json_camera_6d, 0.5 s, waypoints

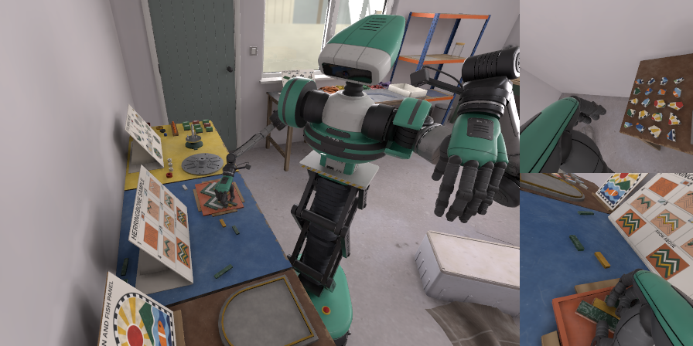R -152 152 1280, 10 93 36, -41 37 -84, 12, tips 19 27 107, 17 65 108, 6 43 74, -10 40 66, -21 39 59. L 324 33 469, -3 84 55, 42 -49 77, 96, tips 15 12 123, 21 -106 124, 4 -106 125, -13 -107 122, -28 -104 102. Base. Camera 837, 3 -84 -55
{"right": {"position": [-0.152, 0.152, 1.280], "rotation": [0.907, 0.060, -0.417, -0.409, 0.367, -0.835], "gripper": 0.012, "thumb": [0.019, 0.027, 0.107], "index": [0.017, 0.065, 0.108], "middle": [0.006, 0.043, 0.074], "ring": [-0.010, 0.040, 0.066], "little": [-0.021, 0.039, 0.059]}, "left": {"position": [0.324, 0.033, 0.469], "rotation": [-0.908, -0.254, 0.333, 0.417, -0.486, 0.768], "gripper": 0.096, "thumb": [0.015, 0.012, 0.123], "index": [0.021, -0.106, 0.124], "middle": [0.004, -0.106, 0.125], "ring": [-0.013, -0.107, 0.122], "little": [-0.028, -0.104, 0.102]}, "base": [0.000, 0.000, 0.000]}

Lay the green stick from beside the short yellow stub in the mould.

{"right": {"position": [-0.151, 0.149, 1.285], "rotation": [0.907, 0.060, -0.418, -0.409, 0.366, -0.836], "gripper": 0.009, "thumb": [0.016, 0.030, 0.106], "index": [0.017, 0.065, 0.108], "middle": [0.006, 0.044, 0.074], "ring": [-0.010, 0.040, 0.065], "little": [-0.021, 0.039, 0.059]}, "left": {"position": [0.323, 0.034, 0.468], "rotation": [-0.908, -0.253, 0.333, 0.417, -0.487, 0.767], "gripper": 0.096, "thumb": [0.015, 0.012, 0.123], "index": [0.021, -0.106, 0.124], "middle": [0.004, -0.106, 0.125], "ring": [-0.013, -0.107, 0.122], "little": [-0.028, -0.104, 0.102]}, "base": [0.000, 0.000, 0.000]}
